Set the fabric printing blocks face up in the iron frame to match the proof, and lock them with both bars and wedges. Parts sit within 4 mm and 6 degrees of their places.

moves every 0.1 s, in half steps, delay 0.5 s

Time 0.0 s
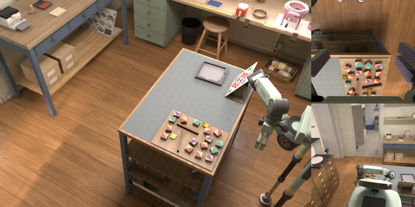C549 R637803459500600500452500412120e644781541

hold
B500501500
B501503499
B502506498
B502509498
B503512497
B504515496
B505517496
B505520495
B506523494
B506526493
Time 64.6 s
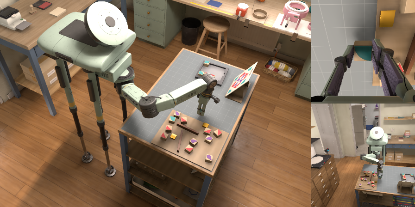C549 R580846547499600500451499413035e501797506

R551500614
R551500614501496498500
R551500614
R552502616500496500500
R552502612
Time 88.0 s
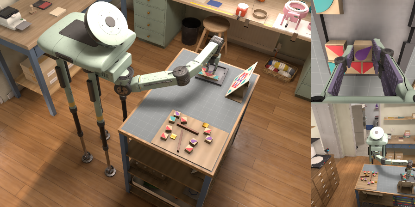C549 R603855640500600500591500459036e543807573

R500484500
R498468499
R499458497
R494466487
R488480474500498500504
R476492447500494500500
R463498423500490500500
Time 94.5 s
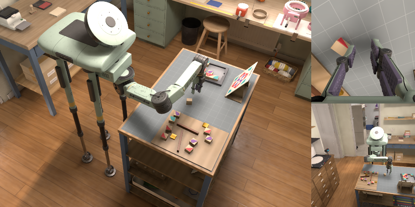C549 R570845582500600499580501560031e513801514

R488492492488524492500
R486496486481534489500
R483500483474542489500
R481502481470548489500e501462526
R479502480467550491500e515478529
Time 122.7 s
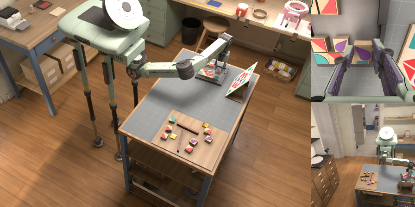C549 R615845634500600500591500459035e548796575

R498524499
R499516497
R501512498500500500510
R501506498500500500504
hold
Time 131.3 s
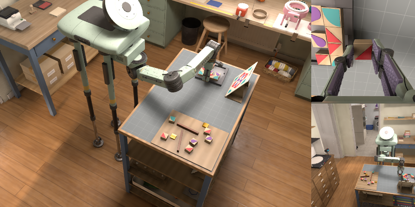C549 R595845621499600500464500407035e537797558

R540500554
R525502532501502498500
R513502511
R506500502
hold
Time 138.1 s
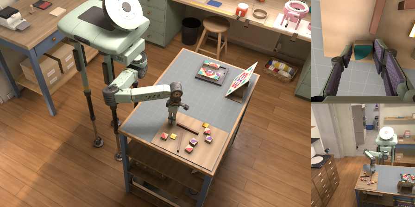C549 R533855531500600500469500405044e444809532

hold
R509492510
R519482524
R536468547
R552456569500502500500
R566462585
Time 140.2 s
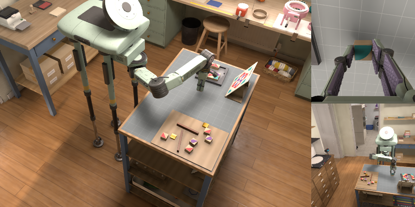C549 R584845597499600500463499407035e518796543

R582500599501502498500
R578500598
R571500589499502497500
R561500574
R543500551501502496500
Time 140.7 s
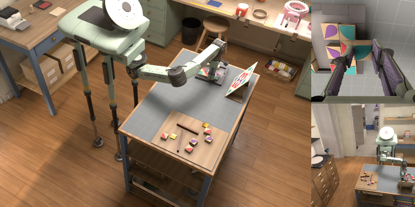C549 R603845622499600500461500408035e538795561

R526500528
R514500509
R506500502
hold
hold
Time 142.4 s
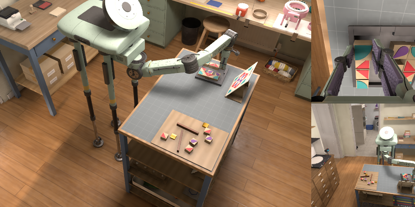C549 R626851651500600500459500409035e557801593

hold
hold
hold
hold
R500492500
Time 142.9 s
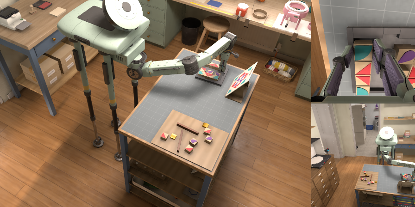C549 R626855651500600500459500409043e558803593

R500484500
R500470500
R499460497500502500500
R494464487499504502500
R488478473500508500504
R478492448500516500500
R468498423500524500500
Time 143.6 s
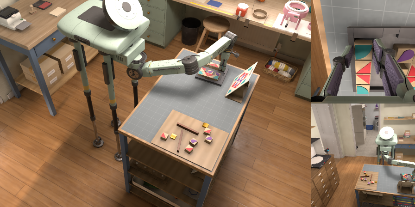C549 R626854651500600500459500409040e558802593

R460498403500530500500
R454498390499534502500
R451500385499536502500e444500402
R451502385499536502500e443518403
R452500383499536502500e435516409
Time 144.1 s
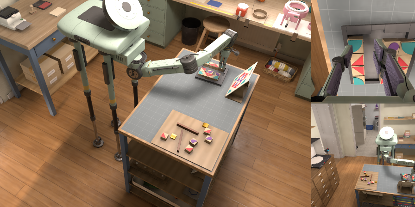C549 R623846643500600500451500413044e553797583

R452500383499534502500e428502422
R453500386499534502500
R452500383501536503500
R452500383502536501500
R452500383500536500500
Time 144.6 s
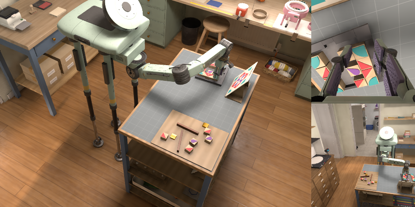C549 R611846616501600500428500431044e540797562

R453500388499534502500
R453500388499534502500
R452500383499536502500
R453498386499536502500
R453500386497536501500e435506479
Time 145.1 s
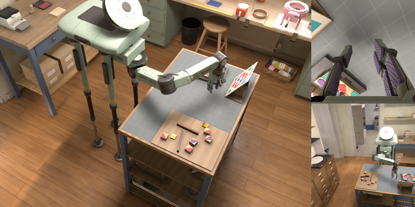C549 R598846585501600501409501458044e518796543

R451500385498534499500
R453500386500534500500
R453500388499534502500
R451500385499536502500
R452500383498536499500
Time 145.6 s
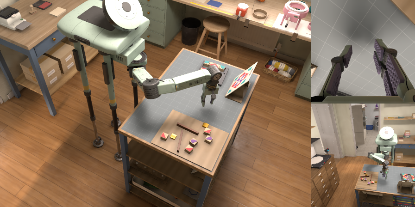C549 R584846551500600500400500494044e494796533

R453500386498534499500
R453500386499536502500
R451500385499536502500
R453502386498536499500
R456500395498532499500
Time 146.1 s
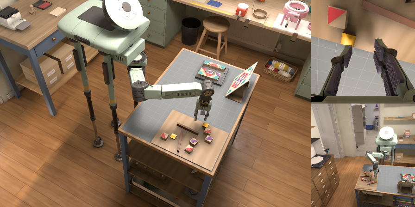C549 R571846520500600501404500526044e481797530

R464500415497526501500
R475504438497518501500
R487508464498510499500
R495504483498506499500
hold
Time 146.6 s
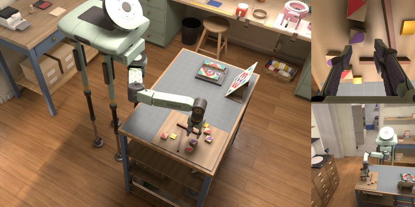C549 R559846492500600501416500554044e478799529

hold
hold
R502512501
R503522503
R501530503
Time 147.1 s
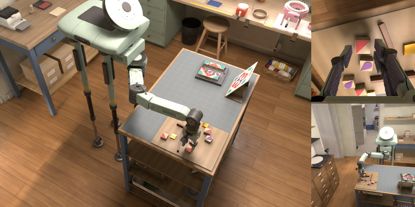C549 R553847477500600500425500566044e480801529

R500528500
R500524500
R500516500
R500508500
R500504500
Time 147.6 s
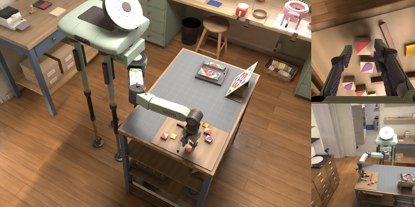C549 R553849478500600500425500567044e479802528

R500502500500500500487
hold
hold
hold
hold
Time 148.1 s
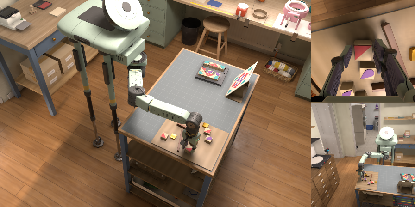C549 R553855478500600500425500567044e478804527

hold
R500492500
R501482503500498500500
R506466513500492500500
R512456526500484500500
R523460548500468500500
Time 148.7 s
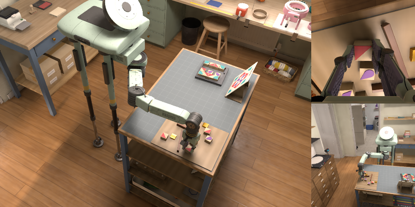C549 R553855478500600500425500567036e478804527

R533474573500452500500
R542490591499440502500
R547498601502434501500
R551500609502430501500e515506499
R551500609502430501500
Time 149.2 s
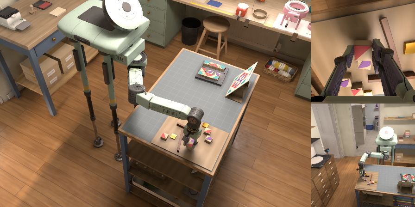C549 R555847481500600500420501560035e479801528

R549500608502432501500
R551500609502430501500
R549500607503430499500
R551502609503430499500
R549500607500432500500
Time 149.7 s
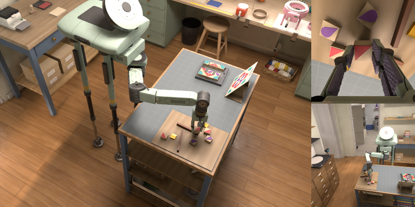C549 R569845511500600499400500498035e482799529

R551500609500430500500
R549500607502432501500
R549500607502432501500
R551500609500430500500
R549500607501432498500
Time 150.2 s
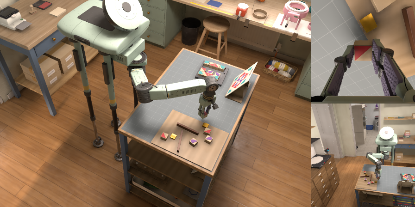C549 R582845540500600499423499437035e494800531

R549500608503430499500
R551500609502430501500
R551500607500430500500
R549502607501432498500
R549502608501430498500
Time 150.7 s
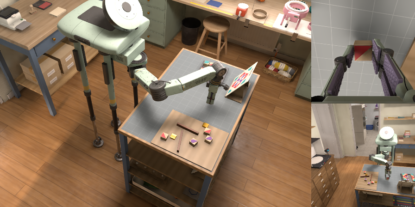C549 R594845567499600499471499404035e509801536

R549500607501430498500
R549500607501432498500
R549500608503430499500
R544500598501436498500
R539500582501446498500
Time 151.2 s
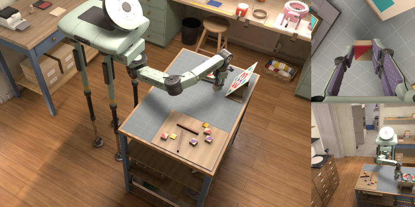C549 R608846596499600500536500407035e531803549

R528500559500462500500
R518500534500478500500
R508500513501490498500
R501500503
hold
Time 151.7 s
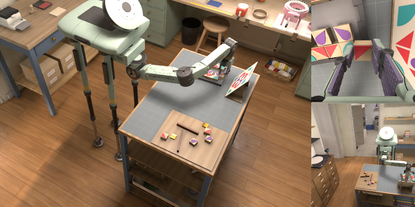C549 R621846624499600500584500445035e549805570

hold
R499510497
R499520497
R499526497
R498526499
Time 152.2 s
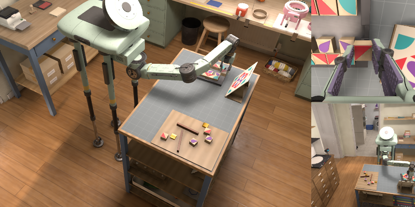C549 R624846631500600500591500459035e554806578

R497518503
R492508504
R482502509
R475500510
R470500513
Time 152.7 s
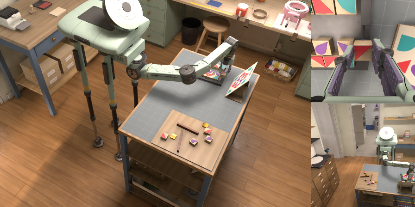C549 R624851630500600500591500459035e554808576

R470500513e496506488
R474498512
R483500507
R490500503
hold
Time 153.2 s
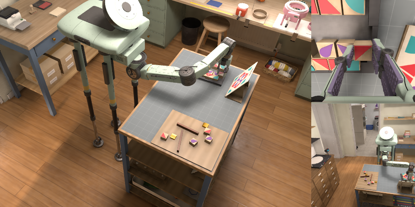C549 R619852632500600500591500459035e552808574

R507500498
R517500493
R517500493
R513500494
R508502496
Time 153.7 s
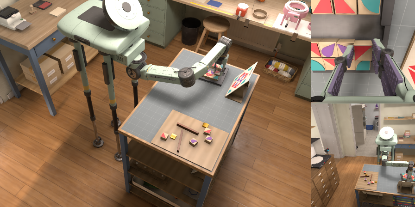C549 R615852634500600500591500459035e552809572

R503506499
R500512500
R498514499
R499512497
R501510498500500500510
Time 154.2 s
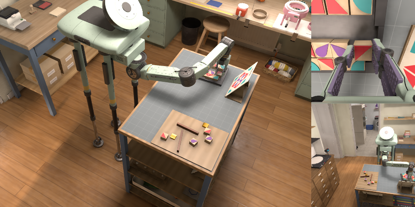C549 R618852633500600500591500459035e552809574

R500506500500500500504
hold
hold
hold
hold
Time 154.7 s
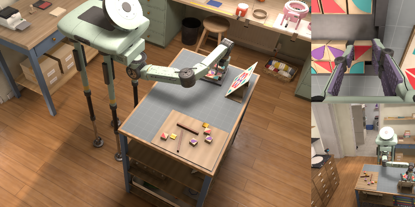C549 R618855633500600500591500459035e552810573

hold
R500492500
R499484497
R496470488
R493458472
R487464447
R480480425500500500504
R473490401
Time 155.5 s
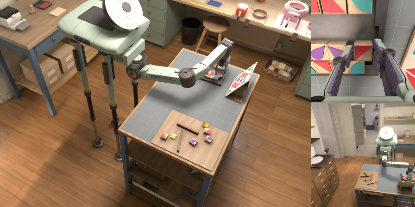C549 R618854633500600500591500459040e552810573

R470496394
R469500389e437486431
R470500388e433478438
R469498389e435492443
R468500387
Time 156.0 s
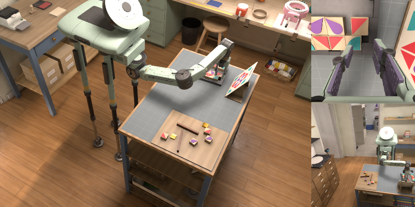C549 R614847619500600500591500459042e547807566

R469502385
R469500385
R470500388
R470500388499502502500
R469500389
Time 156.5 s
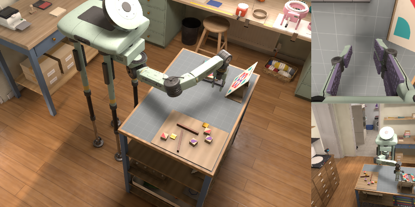C549 R605846586500600500591500459044e527805545

R469500389e445482481
R469500389e448482484
R469498385e457494485
R470502386e464502487
R471502390e472506490
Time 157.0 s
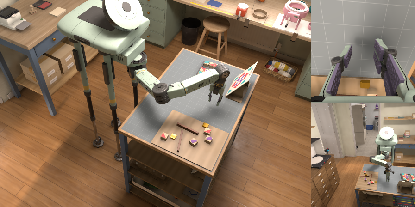C549 R596846555500600500591500458044e511807535

R471498401
R475500415
R483504439
R491508465
R497504484
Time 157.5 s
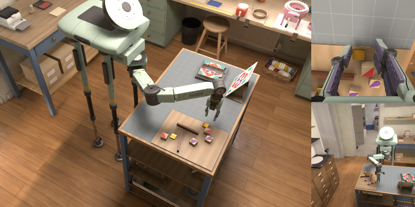C549 R589846527499600500591501458044e502805531

hold
R500500500
hold
R500502500
R500510500
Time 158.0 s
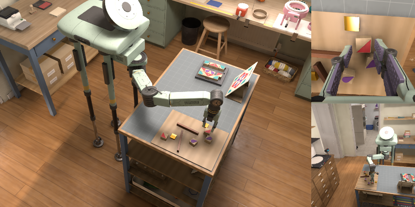C549 R584847510499600500591501458044e498807530

R500520500
R500528500501502498500
R500528500
R500522500500500500500
R499516502
R499510502
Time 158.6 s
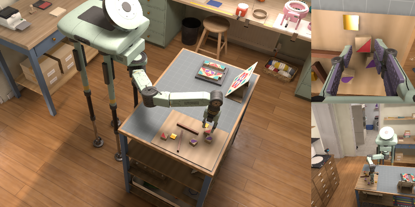C549 R584849510499600500591500458044e498807530

R500504500
hold
R500500500500500500487
hold
hold
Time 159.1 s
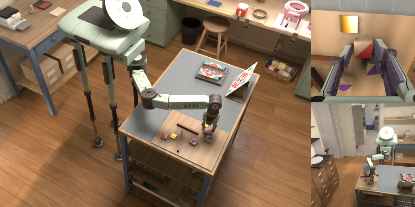C549 R584855510500600500590500457044e497810528

hold
hold
hold
hold
hold
R500494500
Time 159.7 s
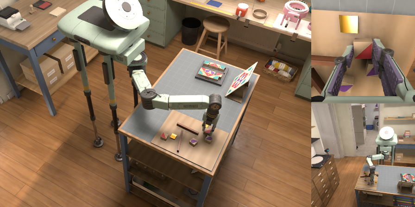C549 R583855510500600500590500457036e497811528

R501484503
R502466513
R503456529
R504460554
R506476580
R506490602
R509496613
R511500620
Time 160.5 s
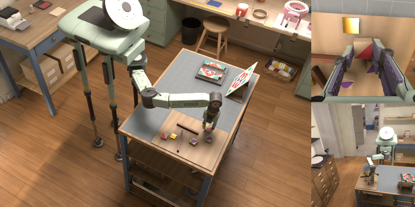C549 R584850512500600500590500457035e497809529

R511500620
R509500620
R509500620
R510500622
R510500622
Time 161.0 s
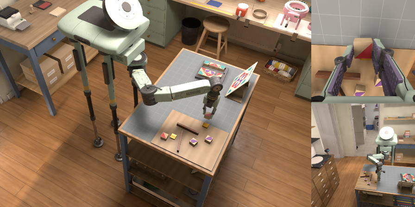C549 R586845537500600499590500457035e497804530

R510500622502498501500
R509500618
R509500620
R509500620
R509500620
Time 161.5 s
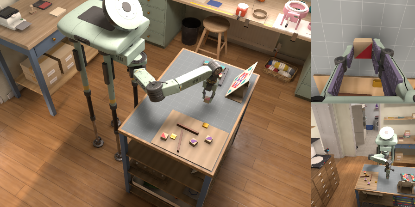C549 R588845570500600499590500457035e505801534

R510500622
R511500620e567498557
R509500620e574518560
R509500618e570516567
R509500618
